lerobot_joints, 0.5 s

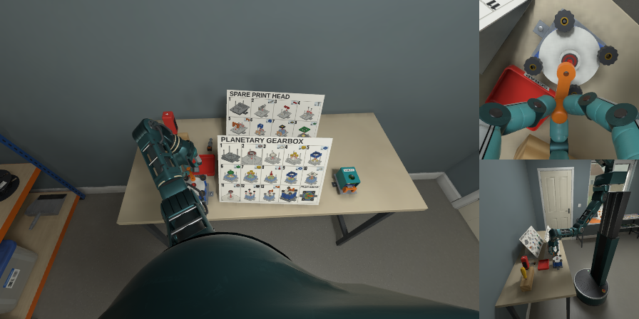R joints -17 39 64 -42 -112 -81, 567 72 164, 4 -1 -100, 8 100 -1, 10, tips 0 -13 152, 12 7 152, -11 7 152. Torso joints 828. Base. Camera 99 -16 861, 55 -13 -82, -23 -97 0
{"j1.pos": -16.7, "j2.pos": 39.1, "j3.pos": 63.8, "j4.pos": -41.6, "j5.pos": -112.0, "j6.pos": -80.9, "grip.pos": 7, "thumb_x.pos": 0.0, "thumb_y.pos": -12.7, "thumb_z.pos": 152.0, "index_x.pos": 11.7, "index_y.pos": 6.8, "index_z.pos": 152.1, "middle_x.pos": -11.4, "middle_y.pos": 6.6, "middle_z.pos": 152.3, "t1.pos": 827.8, "forward.pos": 0.0, "left.pos": 0.0, "turn_left.pos": 0.0}

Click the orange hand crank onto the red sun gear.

{"j1.pos": -16.9, "j2.pos": 41.0, "j3.pos": 56.5, "j4.pos": -39.7, "j5.pos": -111.1, "j6.pos": -73.1, "grip.pos": 0, "thumb_x.pos": 0.0, "thumb_y.pos": -3.9, "thumb_z.pos": 147.5, "index_x.pos": 1.2, "index_y.pos": 0.0, "index_z.pos": 145.8, "middle_x.pos": -0.3, "middle_y.pos": 0.1, "middle_z.pos": 145.8, "t1.pos": 827.8, "forward.pos": 0.0, "left.pos": 0.0, "turn_left.pos": 0.0}
